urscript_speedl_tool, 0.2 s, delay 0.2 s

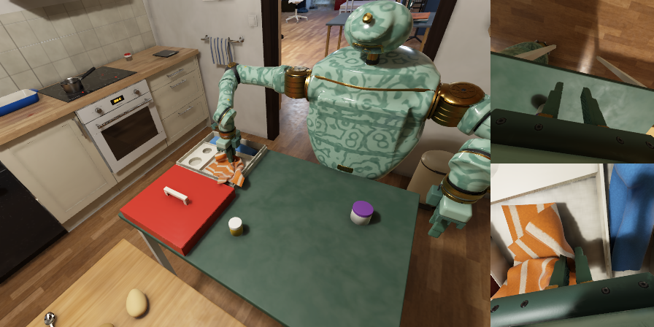R -121 647 811, 0 100 0, 53 0 85, 11. L 417 547 358, 0 100 1, -54 1 -84, 30. Base. Camera 681, -6 64 77, 100 10 0

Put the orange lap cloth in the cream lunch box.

speedl(in_tool([0.000, 0.000, 0.000, 0.00, 0.00, 0.00]), a=5) # right
rq_move(200) # right
speedl(in_tool([0.000, 0.000, 0.000, 0.00, 0.00, 0.00]), a=5) # left
rq_move(184) # left
set_base([0.000, 0.000, 0.00])
